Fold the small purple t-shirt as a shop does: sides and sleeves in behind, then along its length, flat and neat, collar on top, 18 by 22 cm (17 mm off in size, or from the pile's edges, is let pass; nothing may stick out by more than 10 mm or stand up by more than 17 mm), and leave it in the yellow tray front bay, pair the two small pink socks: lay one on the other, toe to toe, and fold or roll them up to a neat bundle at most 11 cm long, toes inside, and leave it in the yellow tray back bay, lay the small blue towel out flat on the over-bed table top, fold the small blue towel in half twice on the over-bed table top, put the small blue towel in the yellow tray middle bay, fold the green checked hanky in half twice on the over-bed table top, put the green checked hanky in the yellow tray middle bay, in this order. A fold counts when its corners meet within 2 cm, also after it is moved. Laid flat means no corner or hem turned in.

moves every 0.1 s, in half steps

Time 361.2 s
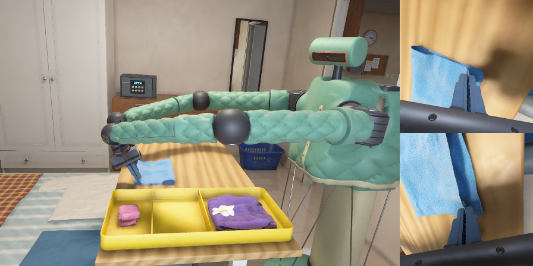C516 R430631568546588508413547484002e505562641 L441631515546588508413547485002e529551456

R489504495 L496504497
R487506496 L494506497
R488506498 L494504497
R494502499 L498502498
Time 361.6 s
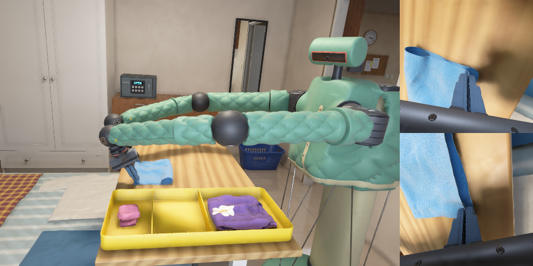C516 R426633567546588508413547484002e504564636 L439633514546588508413547484002e528553459

hold
hold
hold
hold
